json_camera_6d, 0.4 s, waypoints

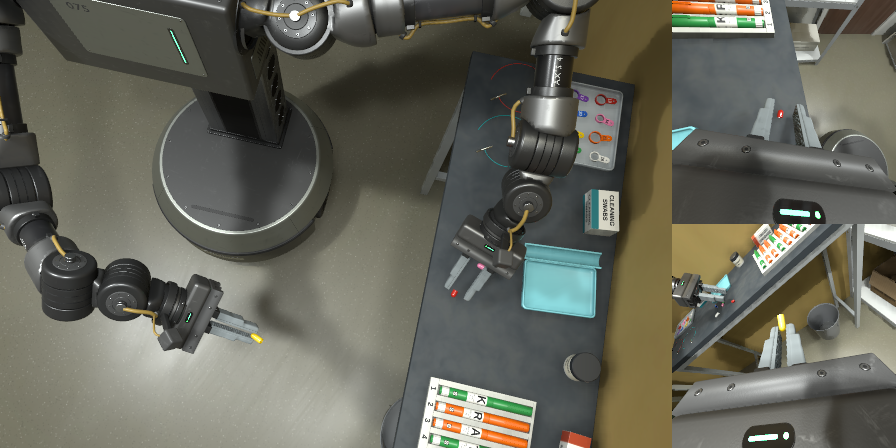R -145 178 987, 84 38 40, -45 88 11, 9. L 217 109 1043, -38 75 54, -84 -52 14, 28. Camera 1085, 0 -26 -97
{"right": {"position": [-0.145, 0.178, 0.987], "rotation": [0.308, 0.270, -0.912, -0.455, 0.884, 0.109], "gripper": 0.009}, "left": {"position": [0.217, 0.109, 1.043], "rotation": [-0.383, 0.404, -0.831, -0.844, -0.518, 0.137], "gripper": 0.028}}

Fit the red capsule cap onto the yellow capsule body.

{"right": {"position": [-0.147, 0.179, 0.979], "rotation": [0.134, 0.503, -0.854, -0.522, 0.769, 0.371], "gripper": 0.007}, "left": {"position": [0.216, 0.109, 1.043], "rotation": [-0.384, 0.404, -0.831, -0.844, -0.518, 0.138], "gripper": 0.028}}
